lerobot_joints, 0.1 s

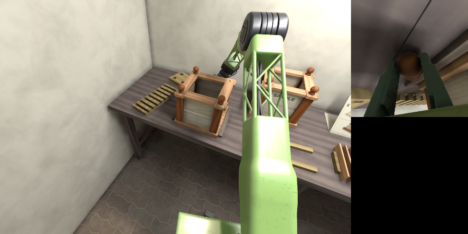R joints -2 56 81 33 60 47, 958 139 18, -20 46 -86, -92 -39 0, 32. Torso joints 560. Base. Camera 20 208 723, 69 12 -71, 17 -99 0
{"j1.pos": -1.6, "j2.pos": 55.8, "j3.pos": 80.9, "j4.pos": 32.8, "j5.pos": 59.8, "j6.pos": 47.4, "grip.pos": 31, "t1.pos": 560.3, "forward.pos": 0.0, "left.pos": 0.0, "turn_left.pos": 0.0}

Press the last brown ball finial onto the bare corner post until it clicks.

{"j1.pos": -1.6, "j2.pos": 53.9, "j3.pos": 80.5, "j4.pos": 32.1, "j5.pos": 61.7, "j6.pos": 48.8, "grip.pos": 19, "t1.pos": 560.5, "forward.pos": 0.0, "left.pos": 0.0, "turn_left.pos": 0.0}
